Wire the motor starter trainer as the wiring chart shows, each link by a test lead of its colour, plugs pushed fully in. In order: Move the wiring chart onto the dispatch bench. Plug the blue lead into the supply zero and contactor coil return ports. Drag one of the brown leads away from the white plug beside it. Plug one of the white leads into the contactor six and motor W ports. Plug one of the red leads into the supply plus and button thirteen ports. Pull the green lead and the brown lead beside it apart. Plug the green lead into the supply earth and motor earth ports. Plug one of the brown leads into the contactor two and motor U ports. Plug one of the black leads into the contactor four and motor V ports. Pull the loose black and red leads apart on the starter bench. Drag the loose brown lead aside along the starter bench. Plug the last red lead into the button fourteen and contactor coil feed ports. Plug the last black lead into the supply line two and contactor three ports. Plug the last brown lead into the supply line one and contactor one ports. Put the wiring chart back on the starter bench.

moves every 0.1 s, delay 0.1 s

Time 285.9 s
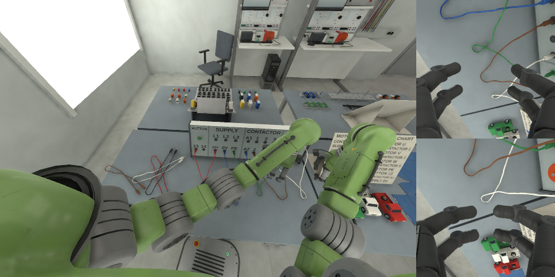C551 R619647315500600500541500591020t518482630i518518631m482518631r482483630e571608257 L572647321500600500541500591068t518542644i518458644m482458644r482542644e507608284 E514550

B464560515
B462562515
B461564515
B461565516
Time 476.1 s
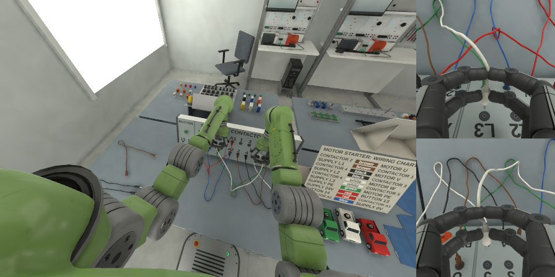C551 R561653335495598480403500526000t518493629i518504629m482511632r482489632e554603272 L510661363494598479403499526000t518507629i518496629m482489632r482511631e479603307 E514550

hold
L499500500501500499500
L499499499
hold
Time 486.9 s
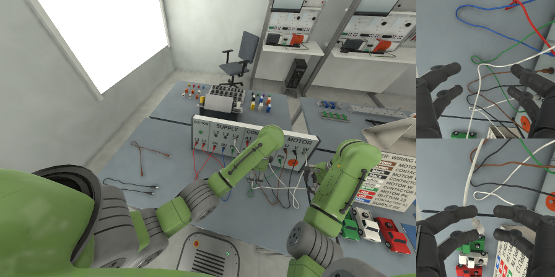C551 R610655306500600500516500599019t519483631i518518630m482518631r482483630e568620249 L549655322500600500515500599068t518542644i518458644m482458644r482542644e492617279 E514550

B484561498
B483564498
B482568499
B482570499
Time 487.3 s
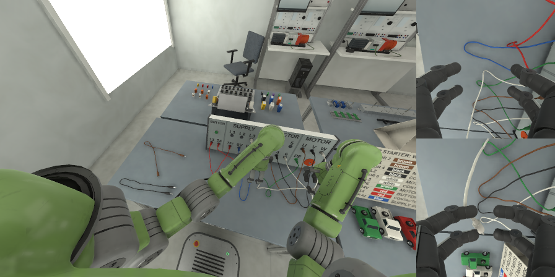C551 R610655305500600500516500599019t519483631i518518630m482518631r482483630e568620249 L549655322500600500515500599068t518542644i518458644m482458644r482542644e493617279 E514550

B481572498
B481573498
B481573498
B481573498
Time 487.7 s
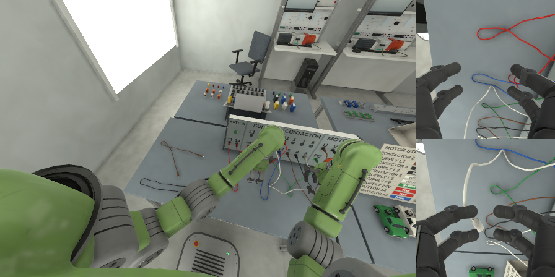C551 R611655306500600500516500599019t519483631i518518630m482518631r482483630e569620249 L550655322500600500515500599068t518542644i518458644m482458644r482542644e494617279 E514550

B481572498
B482570499
B482568499
B483566499
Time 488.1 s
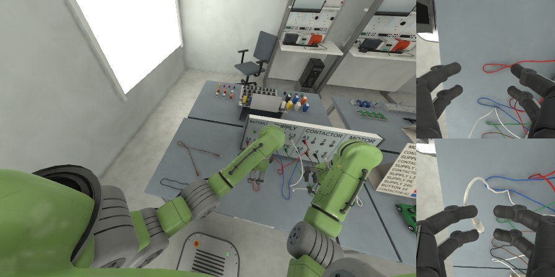C551 R611655306500600500516500599019t519483631i518518630m482518631r482483630e570620250 L550655322500600500515500599068t518542644i518458644m482458644r482542644e494616279 E514550

B484563498
B485558498
B486553499
B487548499
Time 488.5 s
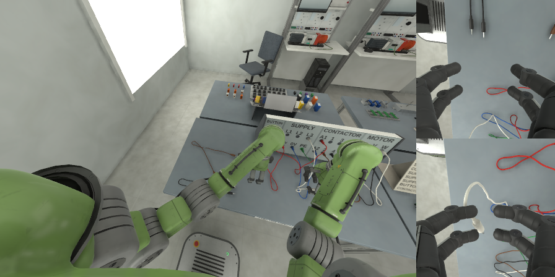C551 R611655305500600500516500599019t519483631i518518630m482518631r482483630e569620249 L550655322500600500515500599068t518542644i518458644m482458644r482542644e494616279 E514550

B488543499
B490537499
B492531499
B494525499
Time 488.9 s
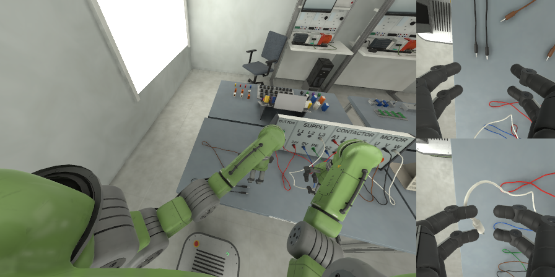C551 R611655306500600500516500599019t519483631i518518630m482518631r482483630e568620250 L550655322500600500515500599068t518542644i518458644m482458644r482542644e493617279 E514550

B495518500
B497511500
B499505500
hold
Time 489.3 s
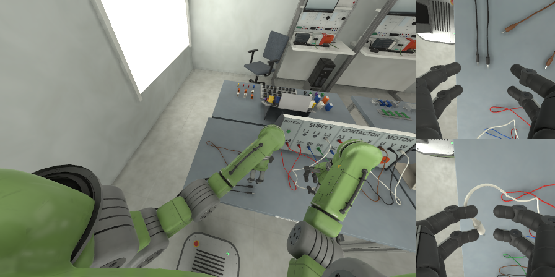C551 R611655306500600500516500599019t519483631i518518630m482518631r482483630e567620249 L550655322500600500515500599068t518542644i518458644m482458644r482542644e492617279 E514550

hold
hold
hold
hold
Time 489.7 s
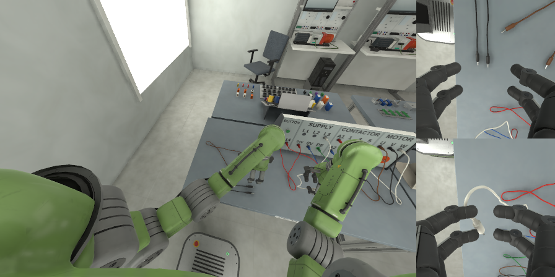C551 R611655306500600500516500599019t519483631i518518630m482518631r482483630e565620249 L549655322499600500515500599068t518542644i518458644m482458644r482542644e489616279 E514550

hold
R492519512t500496500i500503501m500503500r500497501e501499501 L507519502e505507503
R488539525500499500500t500491500i500509500m500508499r500491500e498498503 L516541506500499500500e509515505
R485550533t500487501i500513500m500512499r500487500 L520552508
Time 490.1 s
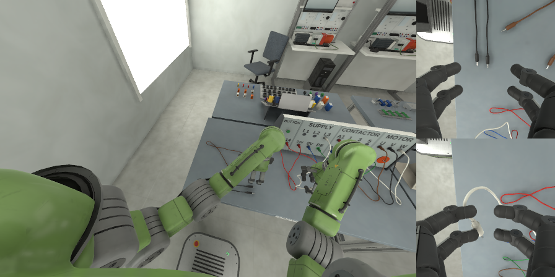C551 R609660309500600499516501599023t519480631i518519631m482520631r482481631e566620250 L552660323499600499515501599068t518542644i518458644m482458644r482542644e491617280 E514550

R486545532m500510500 L519550508501499499500
R490528520 L513546505
R494510506 L506539502
Rt500500499 L501522499
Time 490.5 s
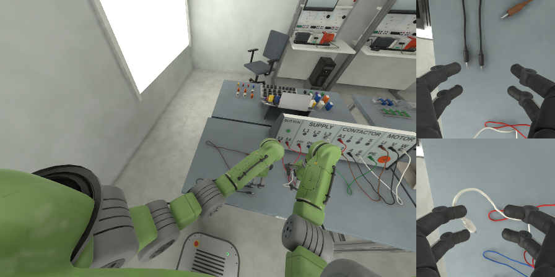C551 R604675319500600499515501599046t519469632i518531631m482530631r482470631e564624254 L558680325499600499513501599068t518542644i518458644m482458644r482542644e495623281 E514550

R497498497 L499507497
Re502519503
hold
hold
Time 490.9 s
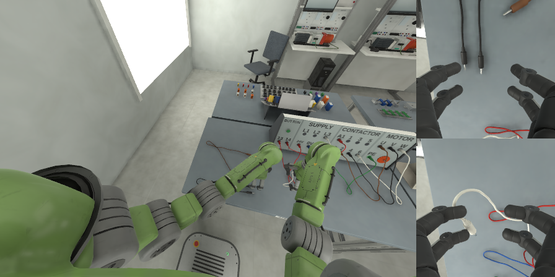C551 R605674319500600500515500599046t519469631i518531631m482531631r482469631e564624254 L559684326500600500514500599068t518542644i518458644m482458644r482542644e496625282 E514550

hold
R499500500 L499500501
R499500501 L499500501
L499500501
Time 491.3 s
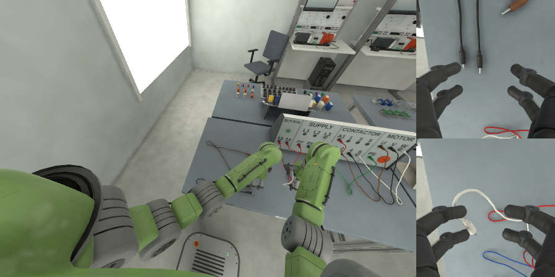C551 R605675319500600500515500599046t519469631i518531631m482531631r482469631e564624254 L559684326500600500514500599068t518542644i518458644m482458644r482542644e495625282 E514550

R499499500
Re502519503
hold
hold
R511504490500485499500
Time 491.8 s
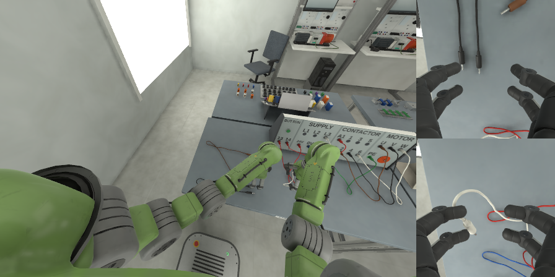C551 R605675320500600500515500599046t519469631i518531631m482531631r482469631e564624255 L559685326500600500514500599068t518542644i518458644m482458644r482542644e496625282 E514550

R523509480500471499500
R529512475500465500500
R528512475500465500500
R528512476500465500500
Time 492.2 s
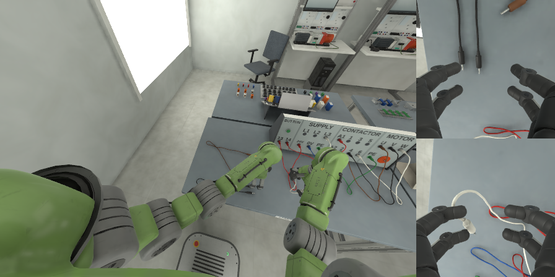C551 R613678313500600500483500598046t519469631i518531631m482531631r482469631e566624252 L559684326500600500514500599068t518542644i518458644m482458644r482542644e496625282 E514550

R527512477500465499500
R524515480500468499500
R519519483500473499500
R512520489500484499500
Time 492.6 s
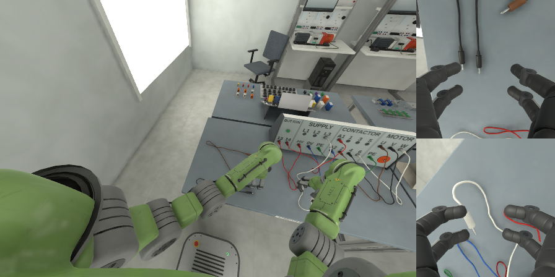C551 R624685304500600500438500578046t519469631i518531631m482531631r482469631e569625249 L559684326500600500514500599068t518542644i518458644m482458644r482542644e496625282 E514550

R505519494
R501519497
R500518499
R499511499
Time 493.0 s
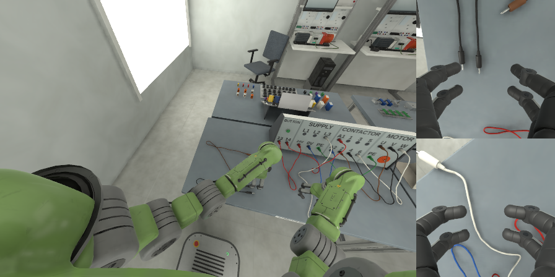C551 R628693301500600500427500569046t519469631i518531631m482531631r482469631e571627249 L559684326500600500514500599068t518542644i518458644m482458644r482542644e495625282 E514550

hold
hold
hold
hold
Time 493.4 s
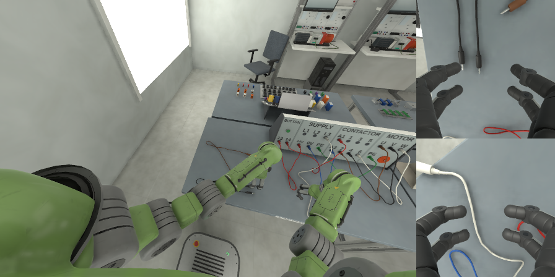C551 R628696301501600500427500569046t519469631i518531631m482531631r482469631e571628249 L559685326500600500514500599068t518542644i518458644m482458644r482542644e496625282 E514550

hold
R498499499
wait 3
Rt500498502i500502502m500502502r500498502
Rt500490510i500511510m500511510r500489510
Rt500474516i500526516m500526516r500474516
Rt499466512i500531513m500531513r500469513
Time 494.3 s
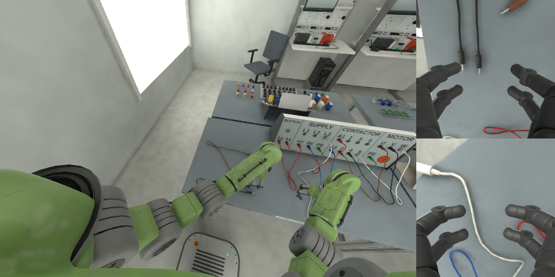C551 R628696301501600500427500569054t519465635i518535635m482535635r482465635e571628248 L559684326500600500514500599068t518542644i518458644m482458644r482542644e496625282 E514550

Rt499471505i500525506m500526506r500475506
R499498499t500483500i500517500m500518500r500483500
Rt500493499m500509499
hold
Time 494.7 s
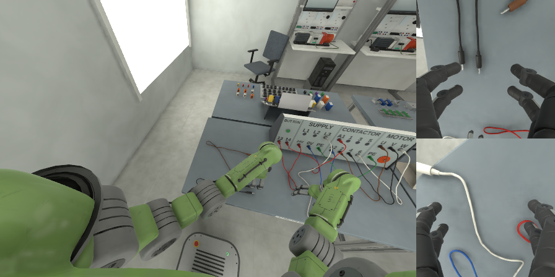C551 R628696301501600500427500569126t518428647i518570647m482570647r482430647e570628248 L559684326500600500514500599068t518542644i518458644m482458644r482542644e496625282 E514550

hold
Rr500499500
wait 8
R499490498500513500500t500506500i500494500m500494500r500506500
R499481497500527500500t500512500i500488500m500489500r500512500e500495499
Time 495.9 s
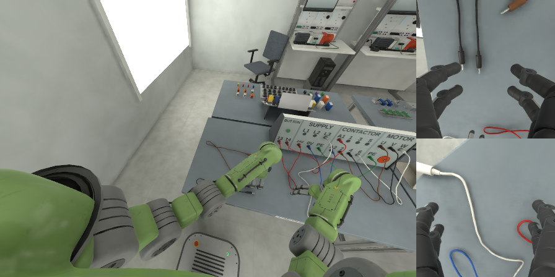C551 R628696301501600500428500569126t518426646i518574646m482574647r482426646e571628248 L559684326500600500514500599068t518542644i518458644m482458644r482542644e496625282 E514550

R500478493500537500500t500512500i500488500m500488500r500512500e500495498
R501480489500541500500t500509500i500488500m500489500r500511500e499497496
R502485483500542501500t500506500i500488500m500489500r500511500e498501493
R503489478500541501500t500505500i500488500m500489500r500511500e497502491
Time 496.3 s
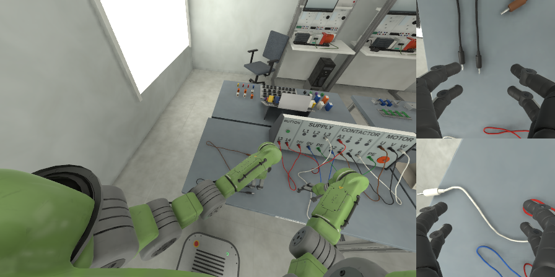C551 R628689298501600500468500595104t518440647i518559647m482560647r482440647e570628247 L559685326500600500514500599068t518542644i518458644m482458644r482542644e496625282 E514550

R503493475500539500500t500505500i500488500m500489500r500511500e496504490
R503496475500536500500t500507500i500488494m500489497r500512496e496504490
R503498475500535500500t500508500i500488490m500489493r500512492e496504490
R502497475500535500500t500509500i500488485m500488486r500512486
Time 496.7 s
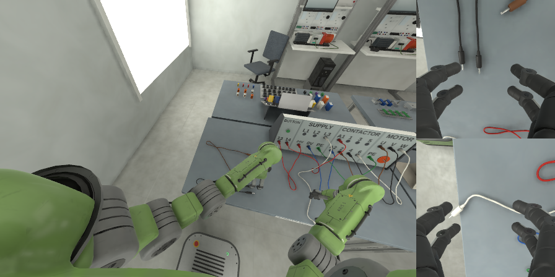C551 R630686289500600501524499597080t518447647i518543645m482546646r482455646e568629242 L559685326500600500514500599068t518542644i518458644m482458644r482542644e496625282 E514550

R502497475499534500500t500509496i500496493m500489487r500510488
R503498474499534501500t500509492i500497494m500496493r500504493
R504498474500535501500t500509489m500498497r500502497
R503498476500532500500t500510490i500500499m500500499r500499500
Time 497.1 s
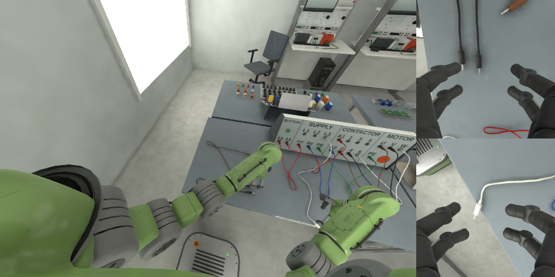C551 R632685279500600500568500573057t518460643i518533633m482532632r482469632e566630238 L559685326500600500514500599068t518542644i518458644m482458644r482542644e496625282 E514550

R501499485499520500500t500507498i500496499m500495497r500505498
R499499494t500497503i500499500m500499500r500500499
R499499499500501500500t500499499
Rt500502496i500498499m500499500r500501500
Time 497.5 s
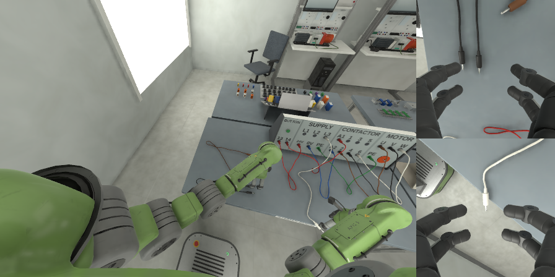C551 R633684272499600500587500549047t518467637i518530631m482529630r482471630e565632237 L559685327500600500514500599068t518542644i518458644m482458644r482542644e496625283 E514550

Rt500506496i500492497m500492497r500508498
R498501500t500503497i500498500m500498500r500502501
R495515506t500507498i500496501m500496501r500504501
R492529513499499499500t500506498i500497501m500496501r500504501
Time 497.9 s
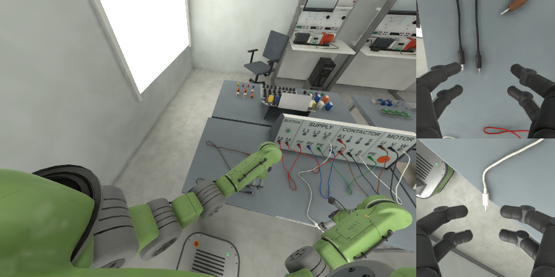C551 R633685272500600500587500549039t518471632i518526629m482526629r482474629e565632236 L559685326500600500514500599068t518542644i518458644m482458644r482542644e496625282 E514550

R491536516i500496500
R492535514500499499500t500503499i500496500m500496500r500504500
R494530508
R497523502t500501500i500500501m500499500r500501500
